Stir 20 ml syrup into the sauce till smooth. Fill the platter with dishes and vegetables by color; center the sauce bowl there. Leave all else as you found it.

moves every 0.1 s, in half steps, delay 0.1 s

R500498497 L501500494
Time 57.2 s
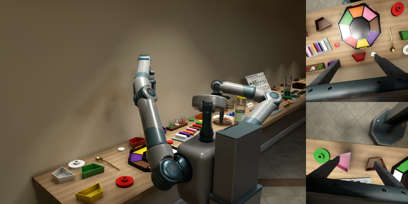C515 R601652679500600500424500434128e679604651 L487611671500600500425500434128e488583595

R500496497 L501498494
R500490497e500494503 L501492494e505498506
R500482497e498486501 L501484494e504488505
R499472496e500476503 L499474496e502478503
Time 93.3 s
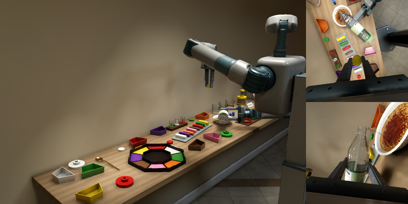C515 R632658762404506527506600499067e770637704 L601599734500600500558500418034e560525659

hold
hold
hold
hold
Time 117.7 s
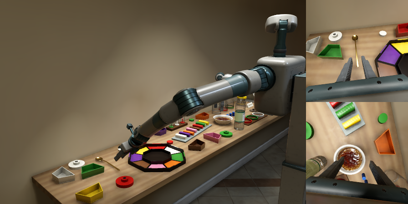C515 R637660797500600500475500597094e714600762 L449669600448571548568500573034e534569521

L478524521500502500500
L465542534
L456550541
L459550538
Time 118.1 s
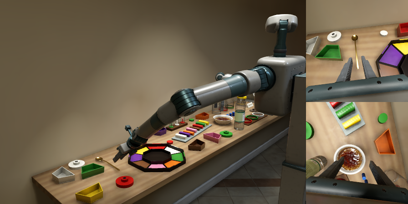C515 R637660797500600500475500597094e714600762 L445674604449571549569499573034e529572530

L467544532
L475538524500500503500
L480532517
L490522510
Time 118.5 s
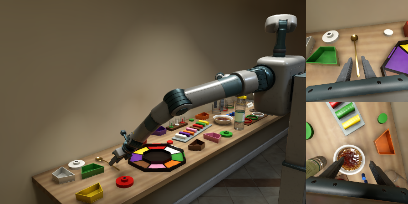C515 R636660797500600500475500597094e714600762 L439682609449571549569500572034e524576541

L496510505500500500500
hold
hold
hold
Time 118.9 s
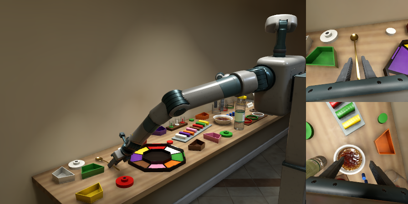C515 R637660797500600500475500597094e715600762 L438685610449571549569500572034e523576544

L503496500500500500466
hold
L503498500
hold
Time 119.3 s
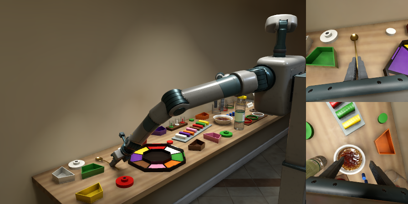C515 R637660797500600500475500597094e715600762 L438685610449571549569500572006e523576545

L504498499
hold
hold
hold
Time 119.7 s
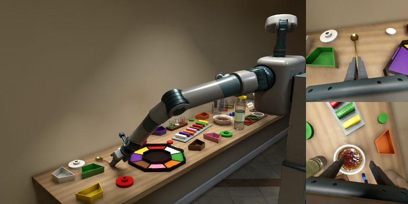C515 R637660797500600500475500597094e714600762 L438685610449571549569500572006e523576545

hold
L506496501
L508496501
hold
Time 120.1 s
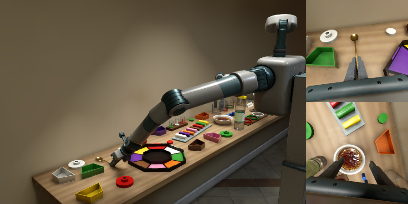C515 R637660797500600500475500597094e714600762 L438685610449571549569500572006e523576544

hold
hold
hold
R513498490 L503478500
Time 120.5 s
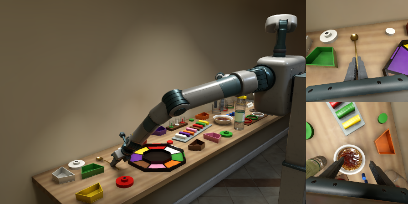C515 R637660797500600500475500597094e714600762 L439685610449571549569500572006e523576544

R523498480 L503454500
R533498468 L504426499
R540498463 L510408497
R538500461 L519400486
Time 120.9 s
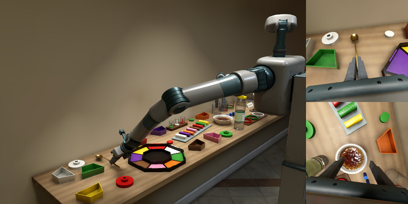C515 R639659794500600500475500597094e718600762 L438679610449571549569500572006e523572542

R535498466 L536402468
R526500475 L548420454
R516498485 L551446454e543478420
L542470466e534498439
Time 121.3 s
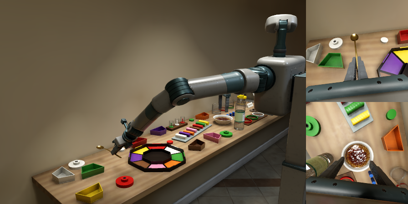C515 R645659788500600500475500597094e726600761 L444662605449571548569500572006e529559527

L526486481
hold
hold
hold
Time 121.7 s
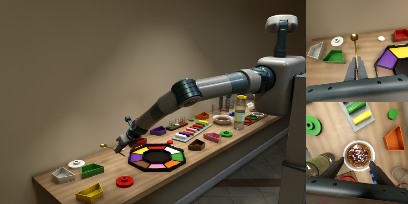C515 R645659788500600500475500597094e726600761 L448660601449571549569500572006e532560523

hold
hold
hold
hold
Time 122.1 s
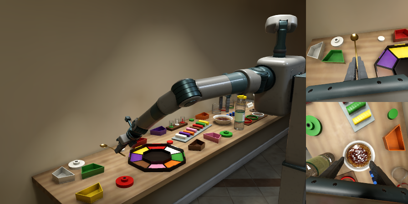C515 R645659788500600500475500597094e726600761 L448660601449571549569500572006e532560522

L499496498
hold
hold
hold
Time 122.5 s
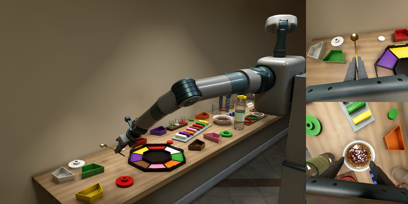C515 R645660788500600500475500597094e726600761 L447660601449571549569500572006e532559523

hold
B500498500
B501491500
B503480499
